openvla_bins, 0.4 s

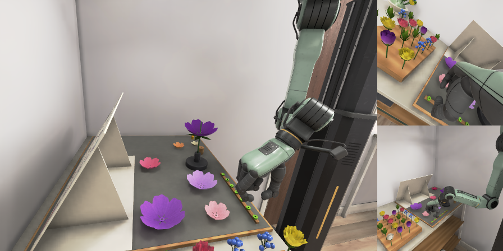R 177 196 486, -9 95 31, -96 0 -27, 13, tips 22 33 129, 23 77 131, 8 52 89, -14 48 80. Base. Camera 391, 9 -95 -31

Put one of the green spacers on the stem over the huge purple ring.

129 139 128 128 128 128 23 128 129 128 128 127 128 127 128 129 128 128 128 128 128 128
